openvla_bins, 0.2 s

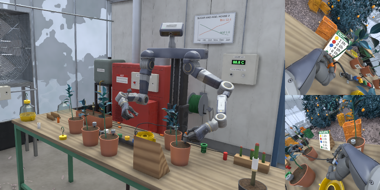R -45 152 1582, 75 61 -24, -41 15 -90, 22, tips 16 21 106, 16 73 108, 6 43 74, -10 40 66, -21 39 60. L 240 230 1357, -87 22 44, 32 -42 85, 0, tips 14 -37 103, 19 -59 106, 7 -46 62, -10 -44 56, -22 -42 51. Base. Camera 624, 3 -98 -18

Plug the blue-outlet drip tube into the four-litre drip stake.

128 128 128 128 128 128 59 128 128 128 128 128 128 128 128 128 128 128 128 128 128 128 128 128 128 128 128 128 1 128 128 128 128 128 128 128 128 128 128 128 128 128 128 128 128 128 128
